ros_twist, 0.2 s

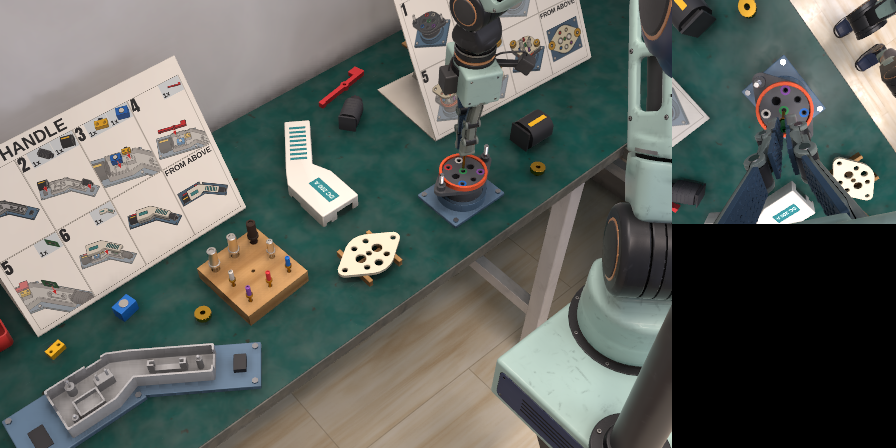R 470 -150 137, 0 0 -100, -91 40 0, 6. Base. Camera -213 609 1116, 53 -37 -76, -62 -79 -4

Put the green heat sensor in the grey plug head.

twist: {linear: {x: 0.000, y: -0.001, z: -0.016}, angular: {x: 0.00, y: 0.00, z: 0.00}}
gripper: {position: 0.000}
cmd_vel: {linear: {x: 0.000, y: 0.000}, angular: {z: 0.00}}
